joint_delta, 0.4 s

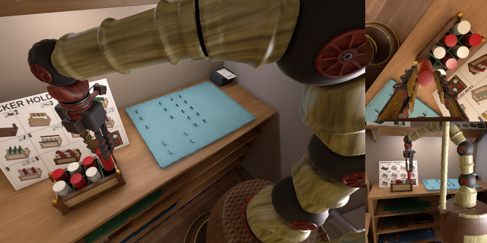R joints -47 8 21 82 0 70 -91, 425 427 1012, 0 -1 -100, 67 75 -1, 33. Torso joints 70. Base. Camera 58 383 1458, 58 -38 -72, -49 -87 7

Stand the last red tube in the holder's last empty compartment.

R497508506499502482503467 B500500500
